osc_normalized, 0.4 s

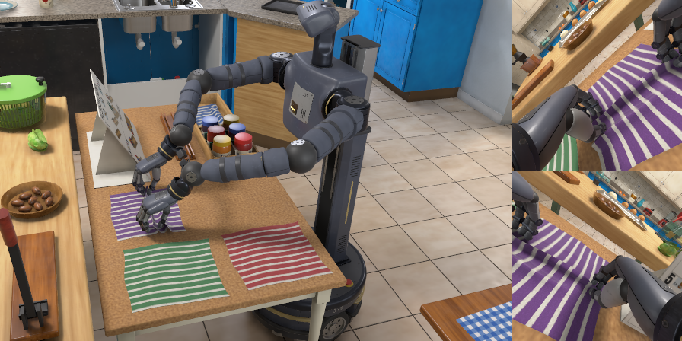R 702 -4 16, 15 9 -99, 98 -15 13, 2, tips 15 39 124, 21 56 125, 4 55 125, -12 51 122, -27 52 109. L 740 175 17, 9 -4 -100, -95 30 -10, 23, tips 15 -28 124, 21 -66 125, 4 -66 126, -13 -65 122, -28 -67 109. Base. Camera 1146 1465 1035, -43 -74 -52, -88 48 5

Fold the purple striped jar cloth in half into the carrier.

[0.000, 0.000, 0.000, 0.000, 0.000, 0.000, 0.95, 0.000, 0.000, 0.000, 0.000, 0.000, 0.000, 0.000, 0.000, 0.000, 0.000, 0.000, 0.000, 0.000, 0.000, 0.000, -0.018, 0.006, 0.000, -0.011, -0.024, -0.002, 1.00, 0.015, -0.137, -0.046, -0.006, 0.071, -0.020, 0.000, 0.040, -0.014, 0.000, 0.008, 0.000, 0.000, 0.009, 0.000, 0.000, 0.000, 0.000]
